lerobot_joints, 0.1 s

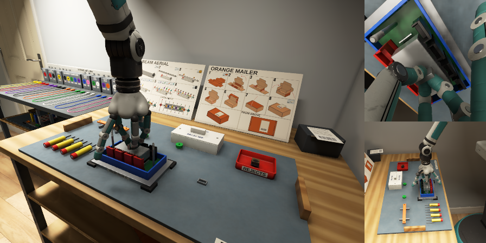R joints 2 38 109 -1 33 100, 559 -20 84, -1 -1 -100, -19 -98 2, 4, tips 0 -10 146, 94 -31 144, 6 8 146, -6 8 147, -91 -29 145. Torso joints 796. Base. Camera 166 -254 338, 90 21 -38, 25 -97 5
{"j1.pos": 2.0, "j2.pos": 38.4, "j3.pos": 109.0, "j4.pos": -1.4, "j5.pos": 33.3, "j6.pos": 100.3, "grip.pos": 2, "thumb_x.pos": 0.0, "thumb_y.pos": -9.8, "thumb_z.pos": 145.9, "index_x.pos": 94.1, "index_y.pos": -31.0, "index_z.pos": 143.6, "middle_x.pos": 5.6, "middle_y.pos": 8.1, "middle_z.pos": 146.4, "ring_x.pos": -6.2, "ring_y.pos": 7.8, "ring_z.pos": 146.7, "little_x.pos": -90.8, "little_y.pos": -29.2, "little_z.pos": 144.9, "t1.pos": 796.1, "forward.pos": 0.0, "left.pos": 0.0, "turn_left.pos": 0.0}

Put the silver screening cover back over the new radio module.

{"j1.pos": 2.0, "j2.pos": 39.5, "j3.pos": 108.8, "j4.pos": -1.5, "j5.pos": 32.3, "j6.pos": 100.3, "grip.pos": 8, "thumb_x.pos": 0.0, "thumb_y.pos": 14.8, "thumb_z.pos": 127.6, "index_x.pos": 99.1, "index_y.pos": -32.7, "index_z.pos": 139.7, "middle_x.pos": -7.8, "middle_y.pos": -10.4, "middle_z.pos": 130.7, "ring_x.pos": 7.4, "ring_y.pos": -12.4, "ring_z.pos": 129.7, "little_x.pos": -90.7, "little_y.pos": -29.1, "little_z.pos": 145.0, "t1.pos": 796.2, "forward.pos": 0.1, "left.pos": 0.1, "turn_left.pos": 0.0}
